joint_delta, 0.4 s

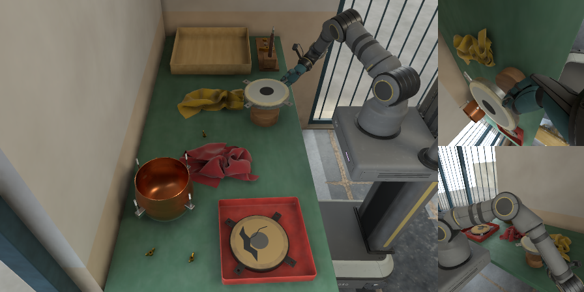R joints 59 65 -22 81 70 95 21, 335 -316 141, 69 70 19, 19 7 -98, 0, tips 15 36 103, 18 46 104, 4 46 104. Torso joints 586. Base. Camera 582 821 945, 1 -69 -73, -100 -1 0

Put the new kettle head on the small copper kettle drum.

R450425511591511470503500t507543461i498469479m501483489 B500500500
